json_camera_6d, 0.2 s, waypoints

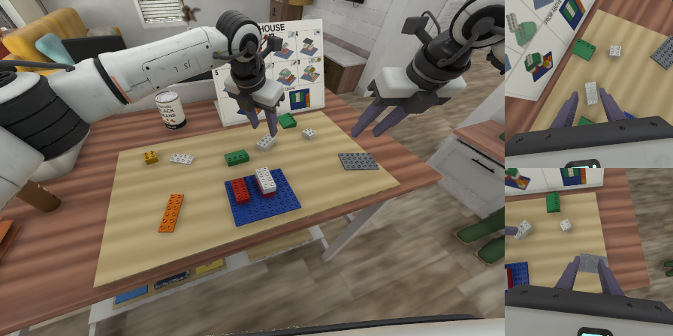R 285 -92 462, -1 37 93, 100 -2 2, 44. L 35 -118 540, 23 38 90, 81 44 -39, 52. Base. Camera 404, 0 -66 -75
{"right": {"position": [0.285, -0.092, 0.462], "rotation": [-0.026, -0.928, 0.370, 1.000, -0.020, 0.019], "gripper": 0.044}, "left": {"position": [0.035, -0.118, 0.540], "rotation": [0.542, -0.813, 0.212, 0.809, 0.438, -0.392], "gripper": 0.052}, "base": [0.000, 0.000, 0.000]}

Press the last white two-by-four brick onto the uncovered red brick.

{"right": {"position": [0.285, -0.092, 0.462], "rotation": [-0.027, -0.929, 0.369, 1.000, -0.022, 0.018], "gripper": 0.044}, "left": {"position": [0.043, -0.110, 0.554], "rotation": [0.541, -0.816, 0.205, 0.809, 0.438, -0.392], "gripper": 0.052}, "base": [0.000, 0.000, 0.000]}
